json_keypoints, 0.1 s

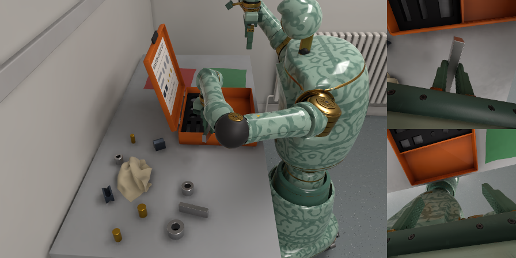R 294 -187 367, 0 0 -100, 0 -100 0, 110. L 441 113 137, 0 0 -100, -94 33 0, 16. Base. Camera 413 1018 861, 8 -78 -62, -100 -8 -2
{"right": {"points": [294.3, -187.4, 486.5, 294.1, -122.4, 366.5, 294.1, -252.4, 366.6]}, "left": {"points": [440.9, 112.1, 256.9, 423.7, 118.6, 137.0, 457.4, 106.6, 136.8]}, "base": [0.0, 0.0, 0.000]}

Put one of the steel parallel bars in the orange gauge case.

{"right": {"points": [294.0, -187.6, 486.6, 293.8, -122.5, 366.6, 293.9, -252.5, 366.5]}, "left": {"points": [460.4, 76.6, 259.4, 450.1, 79.1, 139.4, 469.7, 74.9, 139.3]}}
